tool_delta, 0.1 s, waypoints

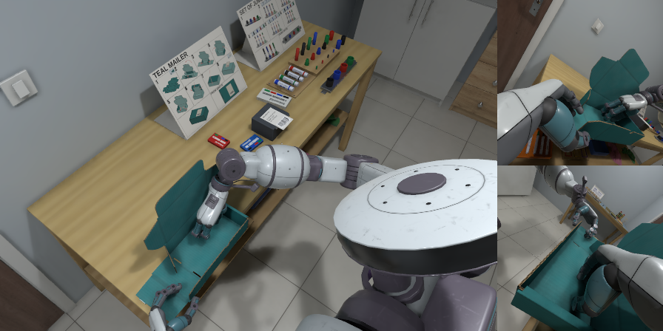R -104 1116 610, -9 99 5, -55 -1 -83, 40, tips 21 29 153, 29 88 154, 6 90 154. L -164 1105 372, 49 31 81, 85 4 -53, 45, tips 21 -27 153, 30 -90 154, 6 -96 154. Base. Camera 1920, 2 79 62, 100 -2 0

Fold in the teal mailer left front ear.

R502497516502501500503t501499501i500502501m500500500 L502499508504500498505t500504500i500496500m500502499 B500500500
